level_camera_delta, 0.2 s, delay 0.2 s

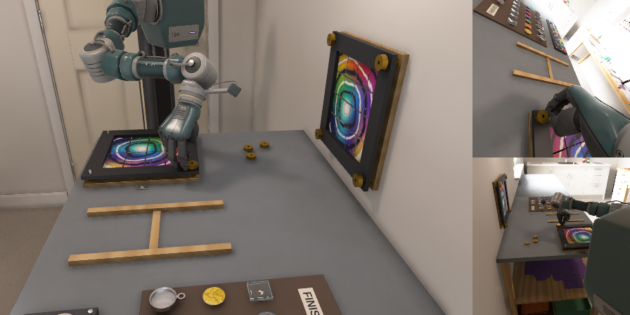R -115 407 761, -1 100 -1, -41 -1 -91, 0, tips 14 50 118, 23 57 124, 5 55 123, -10 43 56, -22 42 51. Base. Camera 452, 1 46 89, 100 -2 0

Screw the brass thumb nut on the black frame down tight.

R503500503500499500535t502467505i501516501m499519503r500498507l501498507 B500500500
